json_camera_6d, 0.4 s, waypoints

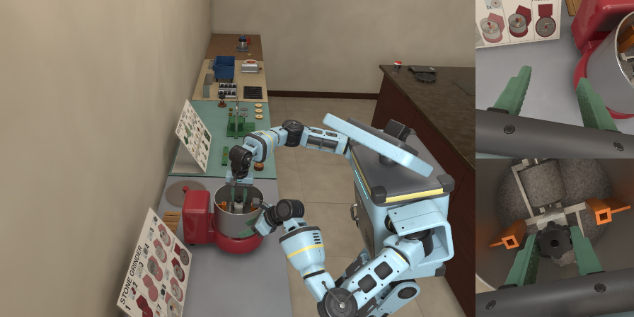R 5 166 1502, -3 84 54, -100 -7 5, 37. L 28 250 1273, -67 41 62, 40 -50 77, 54. Base. Camera 1197, 2 -83 -56
{"right": {"position": [0.005, 0.166, 1.502], "rotation": [-0.082, 0.534, -0.842, -0.996, -0.069, 0.054], "gripper": 0.037}, "left": {"position": [0.028, 0.250, 1.273], "rotation": [-0.622, -0.764, -0.170, 0.404, -0.499, 0.767], "gripper": 0.054}, "base": [0.000, 0.000, 0.000]}

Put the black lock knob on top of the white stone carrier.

{"right": {"position": [0.005, 0.167, 1.503], "rotation": [-0.824, 0.288, -0.488, -0.566, -0.456, 0.687], "gripper": 0.019}, "left": {"position": [0.028, 0.250, 1.273], "rotation": [-0.622, -0.764, -0.170, 0.404, -0.499, 0.767], "gripper": 0.054}, "base": [0.000, 0.000, 0.000]}
